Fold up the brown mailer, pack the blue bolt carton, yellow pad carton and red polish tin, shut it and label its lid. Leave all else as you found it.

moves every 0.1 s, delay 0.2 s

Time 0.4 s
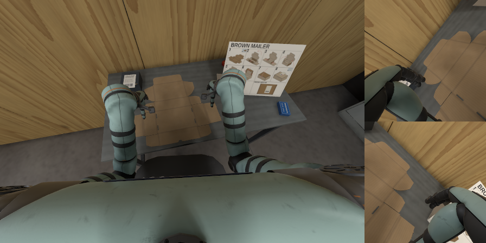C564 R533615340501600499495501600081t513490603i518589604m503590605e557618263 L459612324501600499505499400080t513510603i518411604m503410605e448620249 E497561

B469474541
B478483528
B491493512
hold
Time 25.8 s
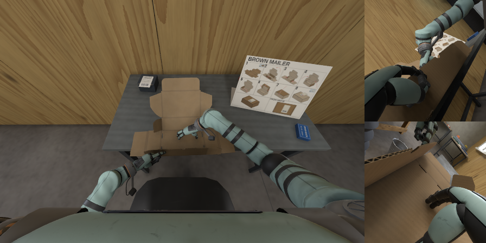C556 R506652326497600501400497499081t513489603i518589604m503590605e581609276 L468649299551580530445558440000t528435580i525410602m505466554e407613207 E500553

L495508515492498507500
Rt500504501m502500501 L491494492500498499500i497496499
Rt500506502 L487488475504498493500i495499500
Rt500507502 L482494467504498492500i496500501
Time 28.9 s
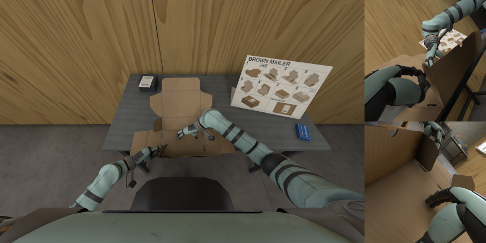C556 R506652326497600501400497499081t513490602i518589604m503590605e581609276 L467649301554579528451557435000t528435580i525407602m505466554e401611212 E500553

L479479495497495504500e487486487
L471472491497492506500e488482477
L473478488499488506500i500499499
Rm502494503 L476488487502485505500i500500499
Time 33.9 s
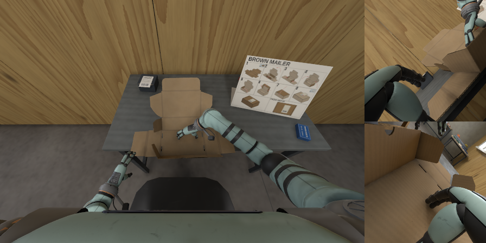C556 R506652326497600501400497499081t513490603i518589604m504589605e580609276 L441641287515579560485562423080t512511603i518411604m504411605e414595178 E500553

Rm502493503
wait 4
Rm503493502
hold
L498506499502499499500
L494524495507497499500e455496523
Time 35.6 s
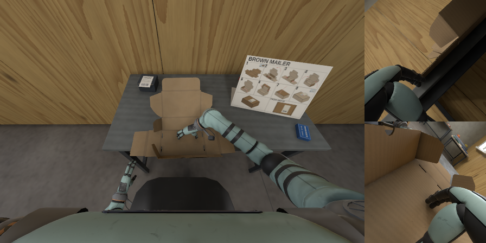C556 R506652326497600501400497499081t513491603i518589604m504589605e581608276 L435670290512557581492582444080t512511603i518411604m504411605e403608203 E500553

hold
Rm502494502
L500499500500500500500
hold
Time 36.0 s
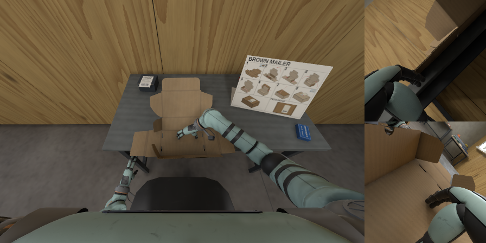C556 R506652326497600501400497499081t513491603i518589604m504589605e581608276 L435671295512558581492582443080t512511603i518411604m504411605e403610205 E500553

hold
hold
Rm502494503 L502489500500498500500
L503479501500497500500
L504473502498498497500
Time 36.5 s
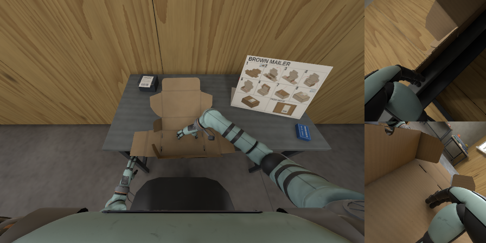C556 R506652326497600501400497499081t513491603i518589604m504589605e581608276 L435669295511558581492582443080t512511603i518411604m504411605e403609204 E500553

L506470502496499495500
L510468502496500493500m500499500
L514467503496501492500
L518467502495501491500e503492486
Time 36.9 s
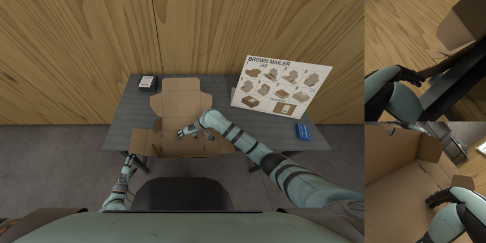C556 R506652326497600501400497499081t513491603i518589604m503590606e581609276 L438656295514561578499579439080t512511603i518411604m504411605e403605196 E500553

Rm503494501 L521468501495501490500i500499500e509495486
L525471501497500490500
L528475501498498490500i500498499
L531478501498497489500
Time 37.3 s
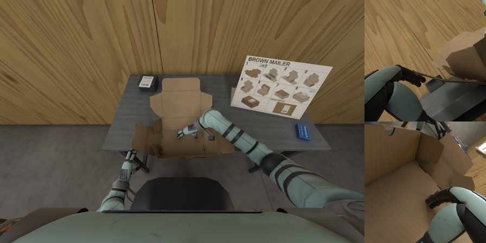C556 R506652326497600501400497499081t513491603i518589604m503589605e581609276 L448643295523564574510574433080t512511603i517412604m504410605e408603189 E500553

L533481501499497490500
L534486502500496490500i501497499
L532490503501496491500
L524494505507501497500i502495499
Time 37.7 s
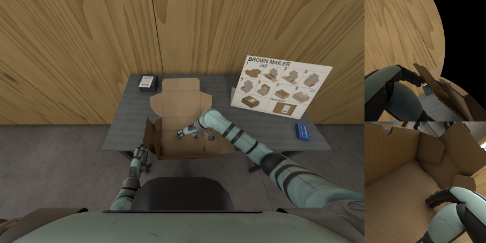C556 R506652326497600501400497499081t513491603i518589604m503590605e580609276 L462635296529561574525569433080t512511603i517413605m504410605e426605184 E500553

L515497508511507502500
L508498513506511503500
L505497518499513503500
L505497519493514503500
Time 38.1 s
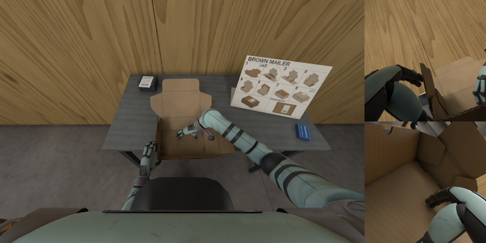C556 R506652326497600501400497499081t513491603i518589604m504590605e581609276 L470633299535553577521576438080t512511603i518409603m504410605e421610192 E500553

L506496518491515504500
L507496514492515505500i501502501
L507498510492515506500t501498501e538508508
L507500509490515507500t501497501i501502501e512510518
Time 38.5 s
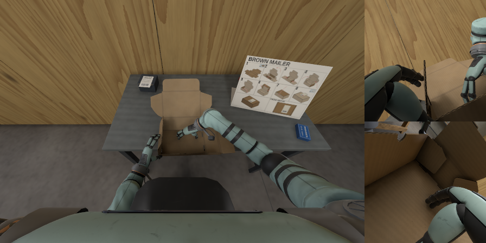C556 R506652326497600501400497499081t513491603i518589604m504589605e581609276 L473632306547563561502569428080t512513602i518408603m504410605e434613193 E500553

Rm502494502 L506502510488514508500t502495502i501502501e497512524
L506503510487512509500t501493502i501502500e489512527
L506503508488510509500t501492502i500503500e485511528
L504502506492505506500t500491502i500502500e489507519
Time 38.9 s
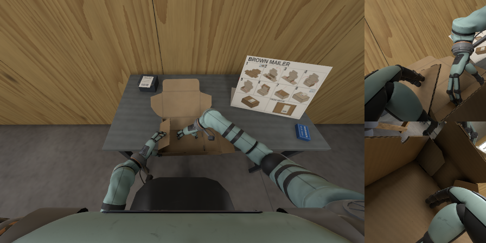C556 R506652326497600501400497499081t513491603i518589604m503590605e581609276 L476634309550577539478555420080t513515602i518410604m504410605e435618203 E500553

Rt501503500 Lt500492502e496503508
hold
Rm503494503 Lt500494502i500496498
Rt501503501 Lt500493502i500495498
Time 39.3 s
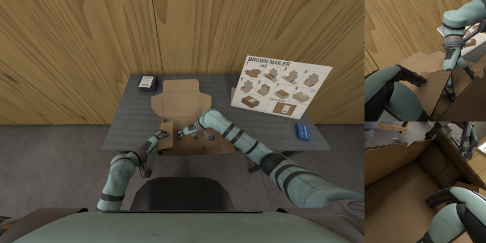C556 R506652326497600501400497499081t513491602i518589604m503590605e580609276 L476634309547582532472549417080t514510603i518415606m504410605e432619207 E500553

Li500494498
Rm503494502 Lt499494501
Li500495498
Lt499497500
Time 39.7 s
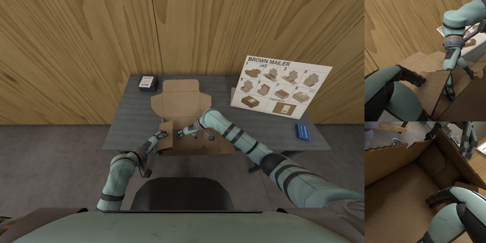C556 R506652326497600501400497499081t513491603i518589604m503589606e581609276 L476634309547582532472548417080t513508604i518411604m504410605e432619207 E500553

R502506498 Li500501500
R501487499499500497500m503495501 Lm500501500
R500465502499502497500 Lt499498500
R498454510500505498500t500498500m499501499 Lt499498500
R497456517500508499500t499496500m498504498e500485519 L500499499
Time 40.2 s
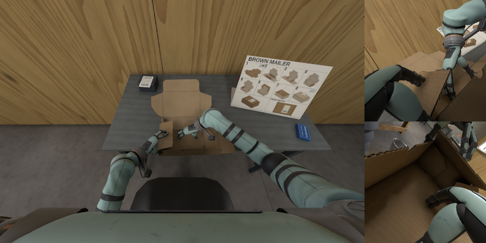C556 R506648325498600500400498500081t513493603i518589604m506585607e583606278 L476634309547582532472548417080t513507603i518411604m504410605e432619207 E500553

R496464526500513500500m498504499
R495471535500517500500
R495474539500519500500
R495474540500519500500m499501500 Lm499502501
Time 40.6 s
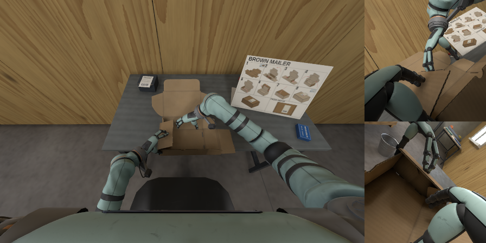C557 R505630335499600500401499516081t513489603i518589604m504589606e581599287 L476634309547582532472548417080t513506603i518412604m504410605e432619206 E500553

R495475540500519500500
R495475540501520500500
R495475540501520500500 Li500498499
R495475540501519500500
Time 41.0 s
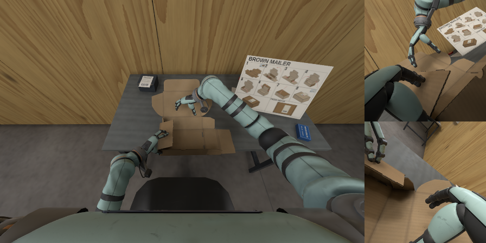C557 R503620353499600499410500544081t513489603i518589604m503590606e574591296 L476634309547582532472549417080t513507603i518412604m503410605e432619206 E500553

R495475541501519499500
R495475541501519499500 Lt500499500m500502500
R496479541501518500500
R496484542501516500500
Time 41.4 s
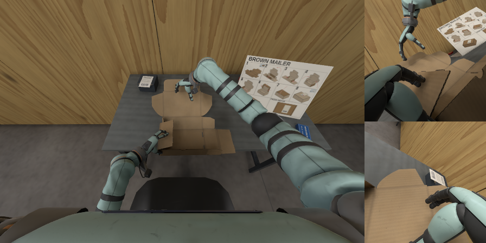C557 R501609371500600499426501568081t513490603i518589604m503590606e564580305 L476634309547582532472549417080t513507603i518412604m503410605e432619206 E500553

R497496540502510499500 Li500497499
R498508536
R500518525502501500500
R501527510 Li500499500
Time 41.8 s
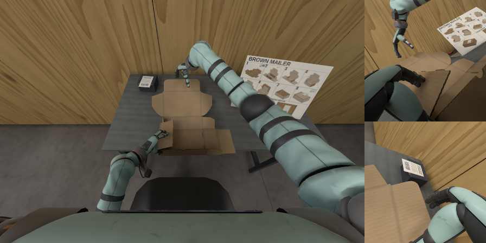C557 R499605389500600499440501580081t513490603i518589604m503590606e549566310 L476634309547582532472549417080t513506603i518411604m503410605e432619206 E500553

R501521496 Li500501501m500502501
R502503483
R503489473
R503479467i500499501
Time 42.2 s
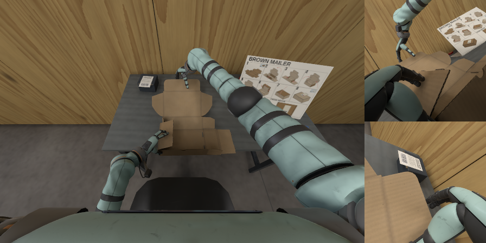C557 R499614392500600500441500581081t513490603i518589604m503590606e549570309 L477634309548582532472549417080t514506603i518410604m504410605e432619206 E500553

R502474463i502496502 Lm500502500
R501473462i502493503
R501475462i503489505
R501478461i503488505
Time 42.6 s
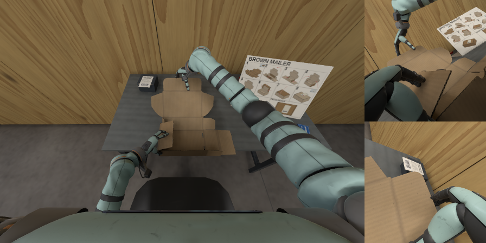C557 R499603379499600502442498581081t513489603i515597601m503590606e562578306 L476634309547582532472548417080t514508603i518412605m504411605e432619206 E500553

R501481459i503487505
R501485457i504485506 Lt498497500
R502488456i504484506
R502486457i503492502
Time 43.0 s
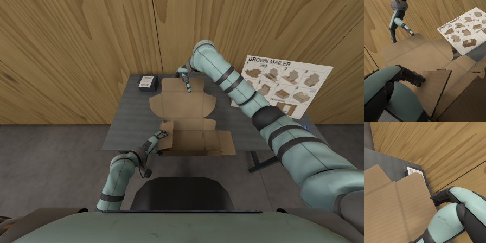C557 R500593362499600502442497581081t513490603i516592603m503590606e570580304 L476634309547582532472548417080t514508603i518411604m504411605e432619206 E500553

R502488457 Lt498498501
R502491457i500503499 Li500499500
R501493459i498508498e509498498 L501500499499501501500e493500504
R501495466i498508498e506498499 L502501500498501502500e492501507
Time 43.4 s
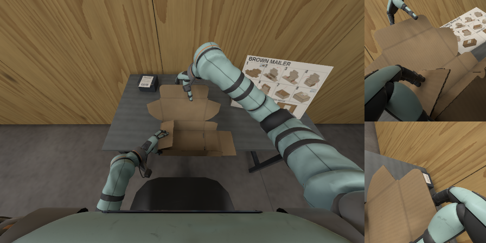C557 R500588343499600502441498581081t513490603i520580607m503590606e577580303 L476634309548582532472549417080t513506603i518411604m504410605e432619206 E500553

R501497476i498506498e504497500 L502501501496501504500e495503509
R500498486i499504499 L502502502493502507500t499500500i500501501e495504515
R500498494 L503502503491502508500e494505520
L503502503491501509500e493505522
